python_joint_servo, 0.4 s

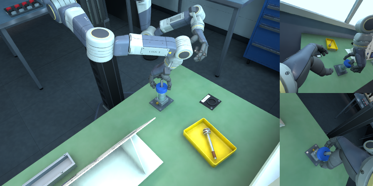R joints 0 82 -100 54 104 -100 -147, 467 -20 111, 16 7 -99, -92 -35 -17, 59, tips 15 10 124, 24 84 125, 6 83 125, -10 40 66, -21 39 59. L joints 9 14 21 103 56 -93 5, 471 171 187, 0 -82 -57, -100 1 0, 58, tips 15 -10 124, 24 -83 125, 7 -83 125, -10 -40 66, -21 -39 60. Torso joints 621. Base. Camera 901 -481 751, -54 41 -73, 66 75 -7
right.servo_j([0.007, 1.429, -1.745, 0.943, 1.823, -1.739, -2.562])
right.gripper.move(0.059)
right.move_thumb(0.015, 0.010, 0.124)
right.move_index(0.024, 0.084, 0.125)
right.move_middle(0.006, 0.083, 0.125)
right.move_ring(-0.010, 0.040, 0.066)
right.move_little(-0.021, 0.039, 0.059)
left.servo_j([0.155, 0.242, 0.364, 1.797, 0.975, -1.619, 0.084])
left.gripper.move(0.058)
left.move_thumb(0.015, -0.010, 0.124)
left.move_index(0.024, -0.083, 0.125)
left.move_middle(0.007, -0.083, 0.125)
left.move_ring(-0.010, -0.040, 0.066)
left.move_little(-0.021, -0.039, 0.060)
torso.move(0.621)
base.move(0.000, 0.000, 0.000)

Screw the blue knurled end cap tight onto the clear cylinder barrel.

right.servo_j([0.001, 1.432, -1.748, 0.941, 1.815, -1.744, -2.573])
right.gripper.move(0.055)
right.move_thumb(0.015, 0.013, 0.124)
right.move_index(0.024, 0.081, 0.125)
right.move_middle(0.006, 0.080, 0.125)
right.move_little(-0.022, 0.039, 0.059)
left.move_middle(0.006, -0.083, 0.126)
